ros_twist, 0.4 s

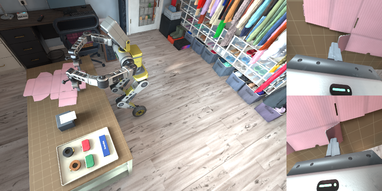R 479 -140 68, 0 0 -100, -18 -98 0, 0. L 530 130 69, 0 1 -100, -18 -98 -1, 0. Base. Camera 389 1099 1104, -29 -53 -80, -91 41 6

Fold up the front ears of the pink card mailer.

right_twist: {linear: {x: 0.018, y: 0.094, z: -0.071}, angular: {x: 0.00, y: 0.00, z: 0.00}}
right_gripper: {position: 0.000}
left_twist: {linear: {x: -0.019, y: -0.094, z: -0.070}, angular: {x: 0.00, y: 0.00, z: 0.00}}
left_gripper: {position: 0.000}
cmd_vel: {linear: {x: 0.000, y: 0.000}, angular: {z: 0.000}}
